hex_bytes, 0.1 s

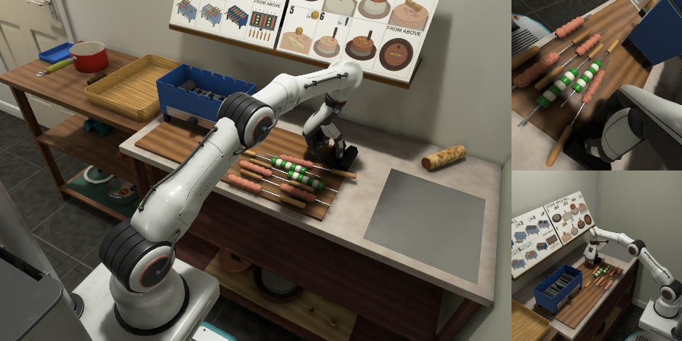R 271 779 963, 46 88 -15, -79 48 39, 22, tips 21 35 177, 22 96 178, 9 62 106, -14 57 94, -30 56 85. Base. Camera 1678, 2 66 75, 100 -3 0

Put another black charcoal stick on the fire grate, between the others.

8018167F3800800800D738038107F3800800800800800800800800800800800800800800800
